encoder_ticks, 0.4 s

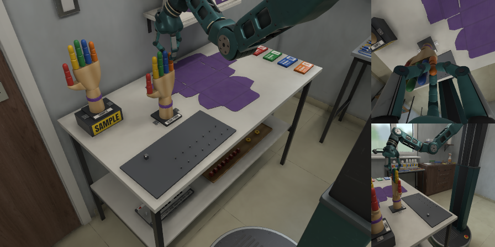R joints 11 39 74 30 -85 134, 622 -54 274, 0 0 -100, -77 -63 0, 16, tips 0 -16 151, 13 8 152, -15 9 151. Torso joints 805. Base. Camera -147 542 790, 57 -49 -66, -66 -75 -1
2178,2492,2887,2389,1077,3574,16,0,-16,151,13,8,152,-15,9,151,805,0,0,2048

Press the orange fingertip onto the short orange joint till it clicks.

2185,2514,2985,2392,969,3629,31,0,-23,152,21,13,152,-21,12,152,805,0,0,2048
